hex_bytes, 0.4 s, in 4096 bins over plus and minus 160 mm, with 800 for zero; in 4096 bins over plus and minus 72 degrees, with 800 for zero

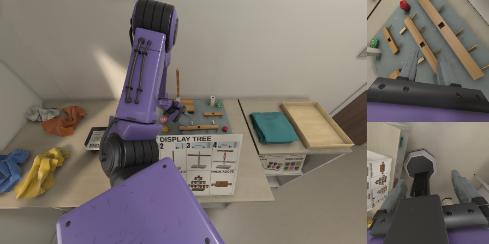R 378 318 -44, 0 100 0, 54 0 -84, 94. L 21 601 484, 61 79 2, -58 47 -66, 39. Base. Head 57 52. Camera 710, 0 78 62, 100 0 0

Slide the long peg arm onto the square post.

8008008008008008000009AD9529A57FD7C63BE950800800800800800
